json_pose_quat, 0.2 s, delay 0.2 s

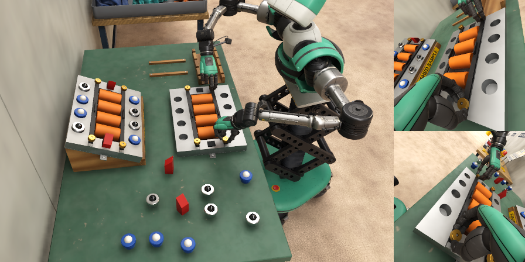R 435 -9 54, 0 -1 -100, -4 100 -1, 19, tips 15 31 124, 24 64 126, 7 65 125, -10 40 60, -21 39 54. L 430 336 54, 1 1 -100, -65 76 0, 19, tips 15 -32 124, 23 -67 125, 6 -65 125, -10 -40 59, -21 -40 53. Base. Camera 657 1311 1061, -8 -71 -70, -99 12 0
{"right": {"position": [0.435, -0.009, 0.054], "rotation": [0.001, -0.020, 1.000, -0.004], "gripper": 0.019, "thumb": [0.015, 0.031, 0.124], "index": [0.024, 0.064, 0.126], "middle": [0.007, 0.065, 0.125], "ring": [-0.010, 0.040, 0.060], "little": [-0.021, 0.039, 0.054]}, "left": {"position": [0.430, 0.336, 0.054], "rotation": [0.008, -0.345, 0.939, 0.004], "gripper": 0.019, "thumb": [0.015, -0.032, 0.124], "index": [0.023, -0.067, 0.125], "middle": [0.006, -0.065, 0.125], "ring": [-0.010, -0.040, 0.059], "little": [-0.021, -0.040, 0.053]}, "base": [0.000, 0.000, 0.000]}

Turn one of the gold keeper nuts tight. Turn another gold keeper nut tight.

{"right": {"position": [0.434, -0.010, 0.053], "rotation": [0.003, 0.350, 0.937, 0.000], "gripper": 0.004, "thumb": [0.017, 0.041, 0.121], "index": [0.023, 0.057, 0.123], "middle": [0.006, 0.061, 0.124], "ring": [-0.010, 0.041, 0.057], "little": [-0.021, 0.040, 0.052]}, "left": {"position": [0.431, 0.335, 0.054], "rotation": [0.005, 0.020, 1.000, 0.001], "gripper": 0.004, "thumb": [0.015, -0.041, 0.121], "index": [0.022, -0.060, 0.123], "middle": [0.006, -0.061, 0.124], "ring": [-0.010, -0.041, 0.057], "little": [-0.021, -0.041, 0.051]}}
